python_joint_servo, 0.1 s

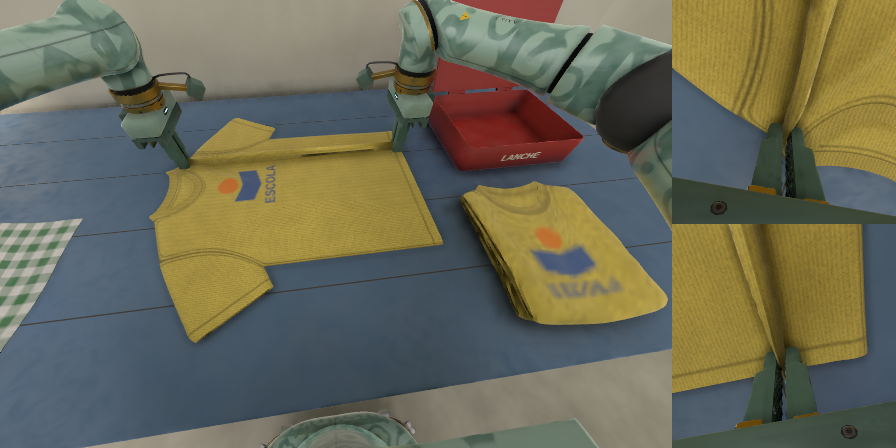R joints 114 26 -94 65 -120 109 -87, 677 -196 16, 0 1 -100, 100 1 0, 5. L joints 117 34 -100 67 130 -104 -24, 677 257 16, 2 0 -100, -100 -1 -2, 5. Torso joints 133. Base. Head -7 54. Camera 241 -9 351, 58 -7 -81, -12 -99 0
right.servo_j([1.985, 0.461, -1.638, 1.133, -2.099, 1.895, -1.522])
right.gripper.move(0.005)
left.servo_j([2.047, 0.585, -1.751, 1.176, 2.270, -1.808, -0.419])
left.gripper.move(0.005)
torso.move(0.133)
base.move(0.000, 0.000, 0.000)
head.move(-0.120, 0.949)

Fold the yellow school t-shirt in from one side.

right.servo_j([2.020, 0.492, -1.628, 1.203, -2.109, 1.897, -1.485])
right.gripper.move(0.007)
left.servo_j([2.087, 0.617, -1.744, 1.244, 2.258, -1.810, -0.382])
left.gripper.move(0.000)
head.move(-0.119, 0.946)
